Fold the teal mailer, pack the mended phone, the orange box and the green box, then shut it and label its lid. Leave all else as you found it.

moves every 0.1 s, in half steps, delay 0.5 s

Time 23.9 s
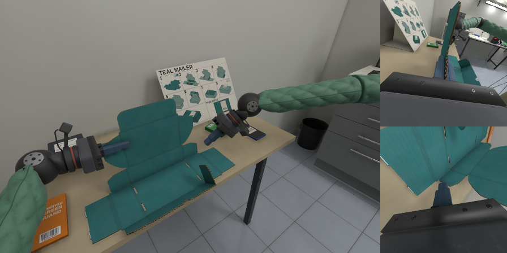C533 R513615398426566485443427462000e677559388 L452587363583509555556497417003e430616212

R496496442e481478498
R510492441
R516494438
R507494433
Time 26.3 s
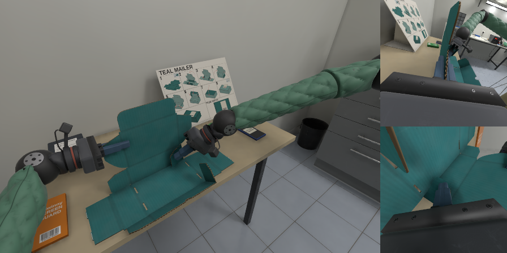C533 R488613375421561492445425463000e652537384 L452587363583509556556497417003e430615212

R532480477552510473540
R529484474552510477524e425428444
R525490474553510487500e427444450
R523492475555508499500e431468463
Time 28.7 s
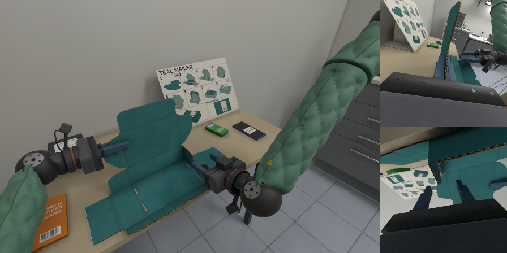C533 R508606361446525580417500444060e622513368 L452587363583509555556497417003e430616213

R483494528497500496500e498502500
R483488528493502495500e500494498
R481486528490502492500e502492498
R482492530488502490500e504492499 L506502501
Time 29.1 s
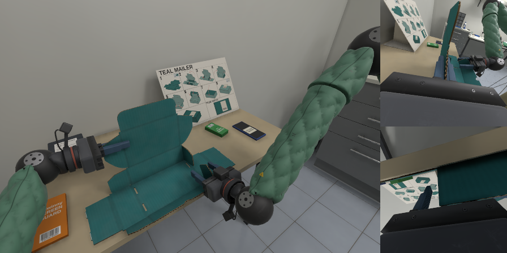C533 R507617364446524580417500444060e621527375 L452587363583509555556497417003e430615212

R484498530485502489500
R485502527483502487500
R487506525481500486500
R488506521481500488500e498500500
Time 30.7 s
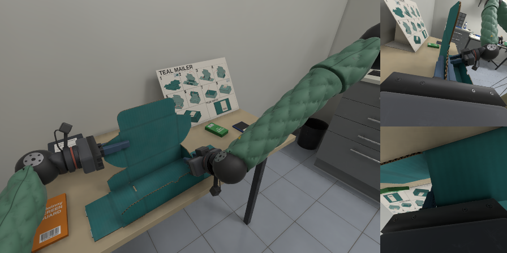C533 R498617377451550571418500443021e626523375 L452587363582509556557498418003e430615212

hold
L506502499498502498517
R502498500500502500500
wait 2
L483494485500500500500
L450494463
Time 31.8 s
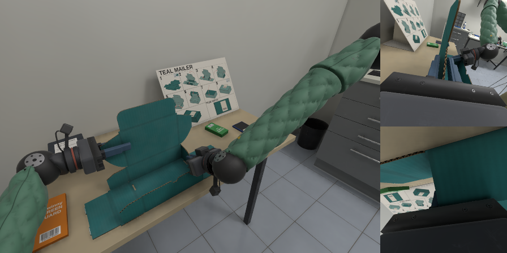C533 R498617378451550572417500444003e626523375 L451588362583509555556497417020e430616212

L479514449518506537500
L501520453522508551500
L511520455526510558500
L513522454526510558500
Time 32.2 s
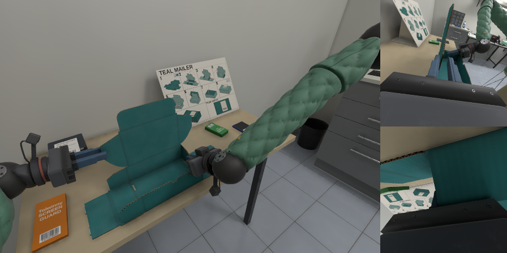C533 R498617377451550572417500444003e626523375 L435588350583510555556499417019e428613203

L513524453526508560500e496482448
L515526452526508560500
L517524454526512558500
L524526456526516556500
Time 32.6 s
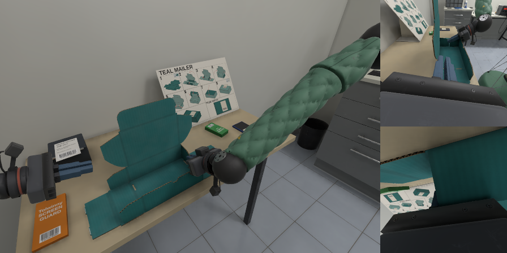C533 R498617378451550572417500444003e627523375 L432592341580526554549525416005e427611196

L532530459525520554500
L543534461526526550500
L554536463526532548500
L560538461524536548500
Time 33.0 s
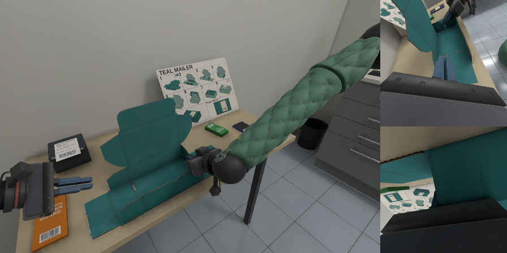C533 R498617377451550572417500444003e626523375 L435598330566550557521561423005e426606180

L561538467521536545500
L558538474521534541500e503502485
L551536492517530533500e501508504
L536528515510518520500
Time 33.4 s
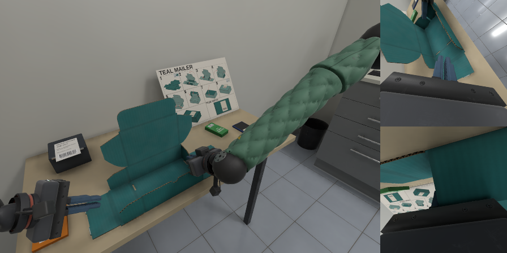C533 R498617377451550572417500444003e626523375 L444606322555561557482575437005e427604169

L516520538502512508500
L494510550496508501500
L483500557493508495500
L486498560491510494500
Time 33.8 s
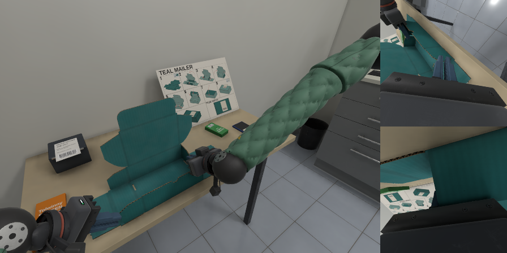C533 R498617377451550572417500444003e626523375 L455614317549568554446572457005e427604164

L500496559489512494500
L516496560489514494500
L532496555488514492500
L546496544488512492500
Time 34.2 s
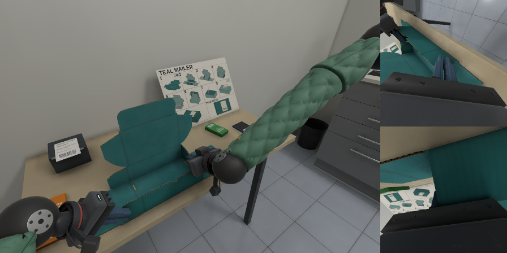C533 R498617378452550572417500444003e626523375 L455618327552570549442571460005e427610177

L559496527490512492500
L563494510491512494500
L560496494491510496500
L556496485493510495500e504504518
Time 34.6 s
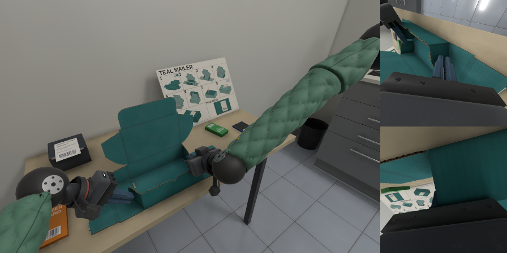C533 R498617378452550572417500445003e626523375 L457618339560571538441571460005e427614197

L540498484495508495500
L519496492
hold
hold
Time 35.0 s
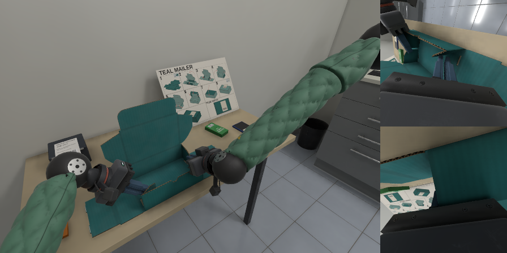C533 R498617378451550572417500444003e626523375 L469618342566570527441570460005e429616207

hold
L471492516505492505495
L440486535512486508500
L424482538514484509500
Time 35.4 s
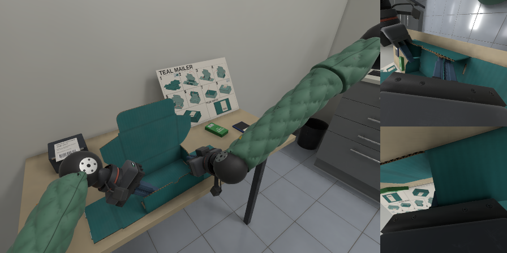C533 R498617377450550571418500443003e627523375 L474618340568569523442571460005e429616207

L422484530514484509500
L418486508509488506500
L415490483505494505500
L413490465
L414490458502498502500e494486471
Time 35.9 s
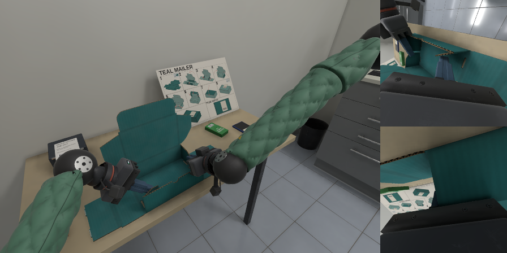C533 R498617377451550572417500444003e626523375 L466616345564570531442571460000e429614207

L420494469504494501500
L430496486507490503500
L446504517513484505500
L460506543522478506500
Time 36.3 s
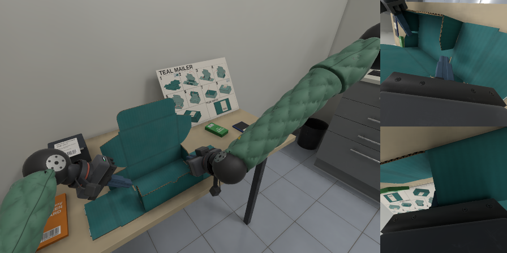C533 R498617377451550572417500444003e626523375 L447614345559571539441571461000e427612202

L469510557524474507500
L473510557524474507500
L490506551522478506500
L515506542517482505500e506520511
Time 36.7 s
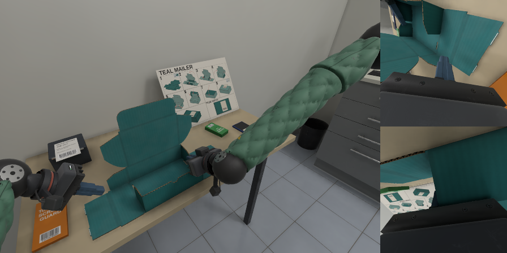C533 R498617377451550572417500444003e626523375 L431614340556570545443572460000e427611197

L545502530
L564500512
L563498487
L554496465
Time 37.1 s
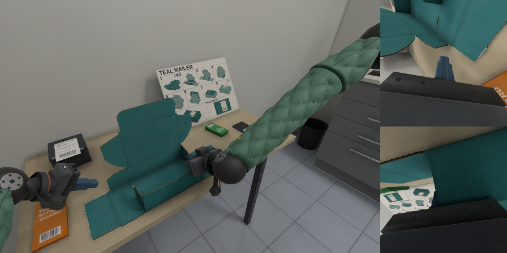C533 R498617377451550572417500444003e626523375 L424617351543563565446575463000e428615197

L551496459
L558496466
L564496483500500500500
L567496499
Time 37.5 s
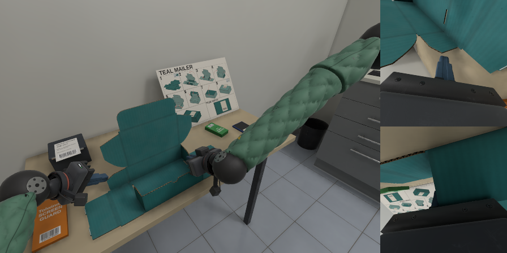C533 R498617377451550572417500444003e626523375 L431618356538560571447577464000e428617197

L561496518e502508528
L553496532
L540496545
L525498552
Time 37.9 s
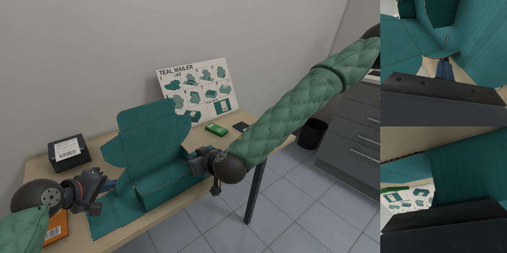C533 R498617377450550571418500443003e627523375 L444618349538560571447577464000e428617188

L513498553
L506496548
L502496528
L502496510
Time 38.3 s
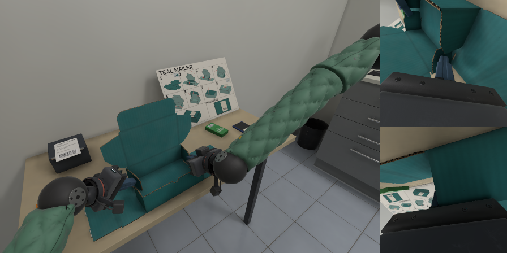C533 R498617378451550572417500444003e627523375 L455618353538560571447577464000e429618194

L500496500
hold
hold
L504494497
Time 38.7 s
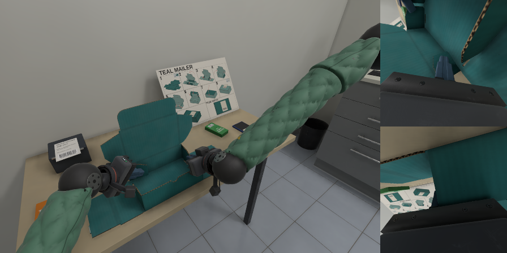C533 R498617378451550572417500444003e626523375 L457618363538560571447577464000e430620203

L506482480
L510468461
L506456450
L500452449
L485452448
L473456448500502498500
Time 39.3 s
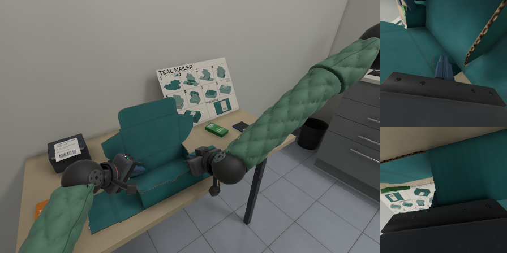C533 R498617378452550572417500445003e626523374 L458618364538560571447577464000e430620204

R504498501498500502500 L454468444499504496500
R504498501495500505500 L442486444499504496500e497484454
R504500501495500507500 L431498443499506494500
R504500501495500507500 L426502439498506492500
